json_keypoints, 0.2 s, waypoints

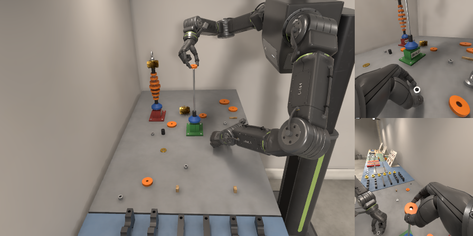R 416 -73 328, -37 44 -82, 77 64 0, 16, tips 12 19 104, 12 58 106, 6 37 56, -9 35 49, -18 34 45. L 294 51 13, -29 -49 -82, -86 51 0, 16, tips 13 -19 104, 13 -59 105, 6 -36 62, -8 -33 55, -17 -33 50. Base. Camera 412 975 663, 7 -87 -49, -100 -5 -4
{"right": {"points": [460.6, -125.9, 426.4, 401.9, -84.7, 328.5, 429.3, -61.7, 328.4], "thumb": [12.2, 19.3, 104.3], "index": [12.1, 58.4, 105.5], "middle": [5.5, 36.9, 55.5], "ring": [-8.7, 35.2, 49.4], "little": [-17.9, 34.2, 44.9]}, "left": {"points": [328.0, 109.8, 111.5, 278.3, 60.1, 12.6, 309.1, 42.1, 12.6], "thumb": [12.6, -19.4, 104.3], "index": [12.9, -58.7, 105.1], "middle": [5.6, -36.5, 61.8], "ring": [-8.3, -33.4, 55.3], "little": [-17.3, -32.6, 49.9]}, "base": [0.0, 0.0, 0.000]}

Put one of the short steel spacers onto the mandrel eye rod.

{"right": {"points": [460.3, -126.4, 426.1, 407.6, -80.3, 328.2, 423.3, -67.1, 328.1], "thumb": [14.0, 25.4, 103.3], "index": [13.0, 51.9, 104.4], "middle": [5.5, 37.1, 55.1], "ring": [-8.8, 35.1, 48.8], "little": [-17.4, 34.2, 45.1]}, "left": {"points": [328.0, 109.8, 111.5, 278.2, 60.2, 12.6, 309.2, 42.1, 12.6], "thumb": [12.6, -18.9, 104.4], "index": [12.8, -58.9, 105.2], "middle": [5.6, -36.4, 61.1], "ring": [-8.4, -33.5, 54.6], "little": [-17.8, -32.7, 50.0]}, "base": [0.0, 0.1, 0.000]}
